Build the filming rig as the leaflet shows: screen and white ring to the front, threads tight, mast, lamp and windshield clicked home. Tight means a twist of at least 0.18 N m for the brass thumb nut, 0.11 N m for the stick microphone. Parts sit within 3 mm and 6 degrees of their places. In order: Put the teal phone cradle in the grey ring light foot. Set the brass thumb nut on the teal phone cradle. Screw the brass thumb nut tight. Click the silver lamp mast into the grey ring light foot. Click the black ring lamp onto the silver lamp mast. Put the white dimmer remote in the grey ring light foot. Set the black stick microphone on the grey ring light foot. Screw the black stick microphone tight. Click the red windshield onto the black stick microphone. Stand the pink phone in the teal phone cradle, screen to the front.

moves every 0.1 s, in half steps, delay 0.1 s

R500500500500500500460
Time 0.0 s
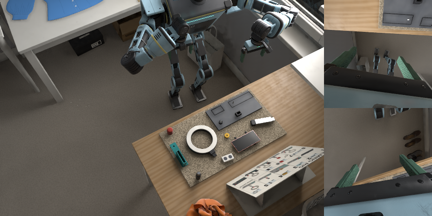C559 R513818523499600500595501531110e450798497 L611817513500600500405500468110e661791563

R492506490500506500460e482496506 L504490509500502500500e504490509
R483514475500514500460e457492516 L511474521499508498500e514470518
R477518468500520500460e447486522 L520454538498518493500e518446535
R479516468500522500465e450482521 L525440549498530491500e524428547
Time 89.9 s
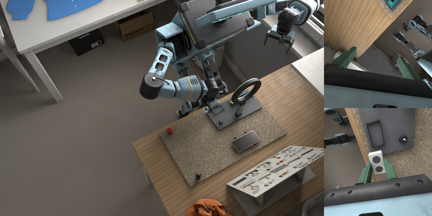C559 R555858459500600501546500411031e488777441 L643808521500600500414500552110e694776573

R553534513
R521536505
R504524501
hold
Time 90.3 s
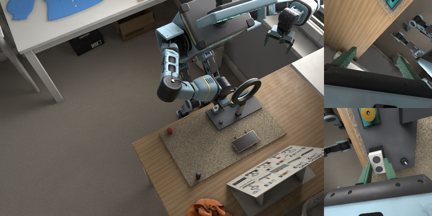C559 R564865462499600499546500411031e498779440 L643808521500600500414500552110e694776573

hold
hold
R500502498
R503504497
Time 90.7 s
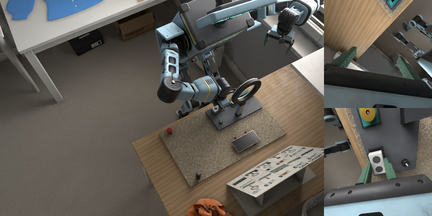C559 R564866462499600499546500411031e498779440 L643808521500600500414500552110e694776573

R504508499
R502510499
R500510500
R500510500
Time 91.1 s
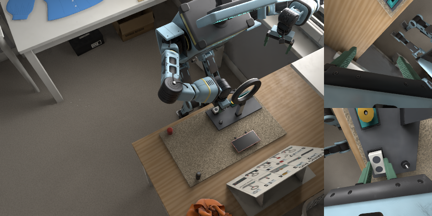C559 R565868461499600499546500411031e499781439 L643808521500600500414500552110e694776573

R500512500
R500512500
R500512500
R500500500
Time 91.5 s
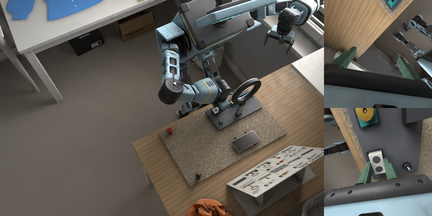C559 R565869461499600499546499411031e499782439 L643808521500600500414500552110e694776573

hold
hold
hold
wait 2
R500500500500500500514
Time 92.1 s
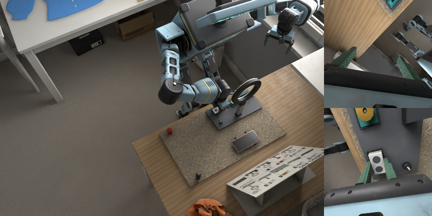C559 R565869461499600499546500411031e499782439 L643808521500600500414500552110e694776573

R500500500500498500511
hold
hold
hold
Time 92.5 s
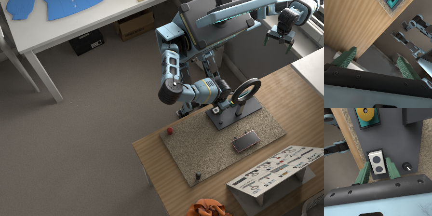C559 R565869461499600499547500412042e499782439 L643808521500600500414500552110e694776573

hold
R500476502
R498450501500502500496
R484426506499504498500
R469412509497506495500e446452518
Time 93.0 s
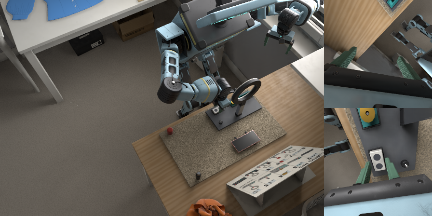C559 R564862462500600499546499411038e495777440 L643808521500600500414500552110e694776573

R449412498494512492500e417452527
R437422479492520490500
R436442450493526488500
R440462424493528486500
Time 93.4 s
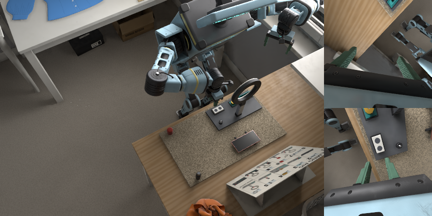C559 R553844459507600494535492407038e473771447 L643808521500600500414500552110e694776573

R448482409494530482500e397550537
R454492400492532482500
R458498399494534482500
R464500401495536478500
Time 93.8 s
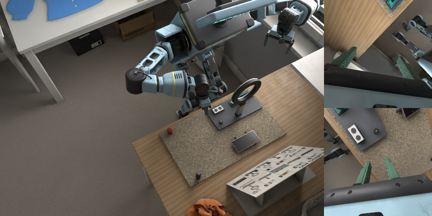C559 R541840439518597486510484402038e454781455 L643808521500600500414500552110e694776573

R467504399495536478500
R467506399497536477500
R469510398497538477500
R469510398497538477500
